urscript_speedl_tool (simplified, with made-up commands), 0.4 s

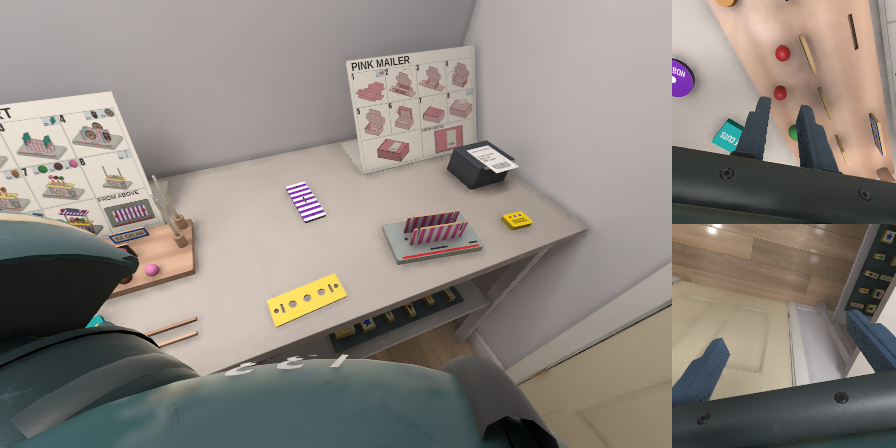R 433 143 47, 0 100 0, -73 0 68, 110. L -554 373 258, 2 100 0, 27 -1 96, 26. Base. Head 26 47. Camera 1286, 0 73 69, 100 0 0

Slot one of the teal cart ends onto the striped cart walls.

right: speedl(in_tool([0.000, 0.000, 0.000, 0.00, 0.00, 0.00]), a=5)
right: rq_move(0)
left: speedl(in_tool([0.197, -0.086, -0.004, 0.00, 0.01, -0.72]), a=5)
left: rq_move(196)
set_base([0.000, 0.000, 0.000])
set_head([0.00, 0.00])
